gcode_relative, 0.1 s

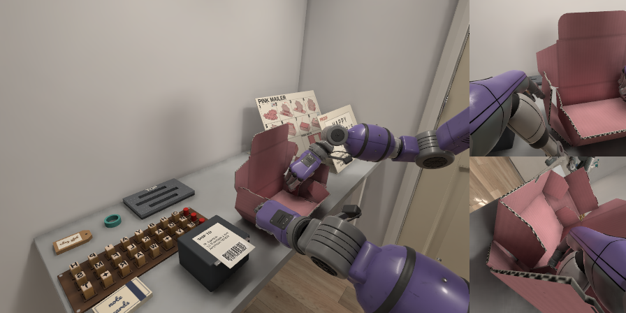R 521 -46 23, 42 1 -91, 2 100 2, 0, tips 17 36 106, 19 50 108, 7 46 62, -10 43 56. L 426 198 71, 36 -51 -78, -93 -12 -35, 66, tips 15 8 124, 15 -102 125, 6 -44 74, -10 -40 66. Base. Camera 177 614 449, 62 -68 -39, -73 -68 1

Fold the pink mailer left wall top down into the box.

T2 G91 G1 X-0.6 Y-9.5 Z0.4 A1.6 B-2.6 C1.5 S65.7
